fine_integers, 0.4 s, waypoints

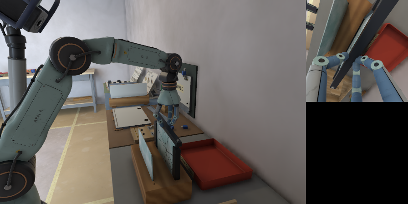R 496 118 1056, 0 0 -100, 100 -1 0, 11, tips 0 -29 146, 5 1 146, -5 2 146. Base. Camera 239 -539 1374, 26 92 -30, 96 -28 -2
49621,11776,105559,22333,22070,-70,1065,0,-2937,14593,482,136,14643,-540,150,14594,0,0,0

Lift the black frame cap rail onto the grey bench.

34645,10678,105341,22264,21816,-602,1707,0,-1369,14002,-1602,-957,13095,1531,-846,13118,-4,-1,0
